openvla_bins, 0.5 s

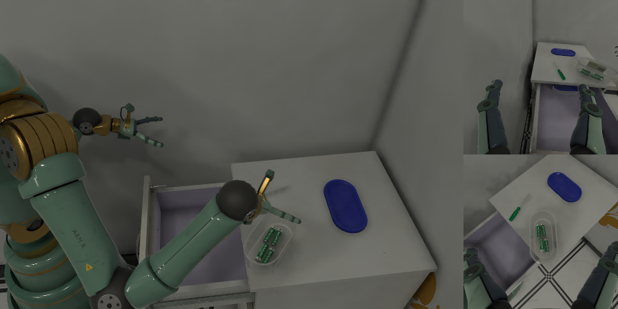R 71 102 777, 36 16 92, 83 39 -39, 83, tips 0 -71 81, 0 73 80. L -182 -59 972, 94 11 31, 14 70 -70, 83, tips 0 50 96, 0 -49 97. Camera 1481, -1 -70 -71

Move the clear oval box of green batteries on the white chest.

128 153 153 128 128 128 255 128 128 128 128 128 128 129 153 153 128 128 128 255 128 128 128 128 128 128
